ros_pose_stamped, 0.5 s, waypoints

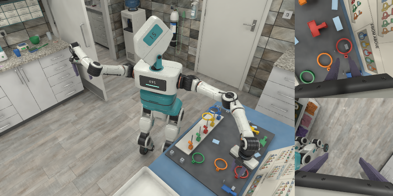R 170 -603 234, 0 0 -100, 0 -100 0, 128. L 469 632 62, -1 0 -100, 52 85 -1, 34. Base. Camera 1152 448 1079, -69 -34 -64, -41 91 -5
right_pose: {position: {x: 0.1702, y: -0.6029, z: 0.2345}, orientation: {x: -1.000, y: 0.000, z: 0.000, w: 0.000}}
right_gripper: {position: 0.1280}
left_pose: {position: {x: 0.4690, y: 0.6322, z: 0.0625}, orientation: {x: -0.272, y: -0.962, z: 0.004, w: 0.004}}
left_gripper: {position: 0.0343}
base: {forward: 0.0000, left: 0.0000, turn_left: 0.000}

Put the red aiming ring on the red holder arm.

right_pose: {position: {x: 0.1703, y: -0.6030, z: 0.2343}, orientation: {x: -1.000, y: 0.000, z: 0.000, w: 0.000}}
left_pose: {position: {x: 0.4727, y: 0.6430, z: 0.0584}, orientation: {x: -0.250, y: -0.968, z: 0.001, w: 0.001}}
